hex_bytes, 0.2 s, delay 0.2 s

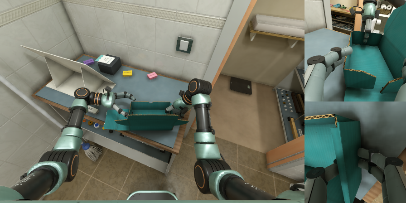R 99 617 381, -40 92 -1, 92 40 2, 5, tips 0 -11 142, 12 11 144, -12 11 144. L -104 553 424, 98 20 2, 3 -5 -100, 98, tips 0 94 135, 12 -13 146, -12 -30 149. Base. Head 0 52. Camera 656, 0 79 61, 100 0 0

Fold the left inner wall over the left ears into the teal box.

800800800800800800FFF8008008008008008008008008009408B174A82D74D6A400080083E7B98006F87A580072F7A5800800800800800
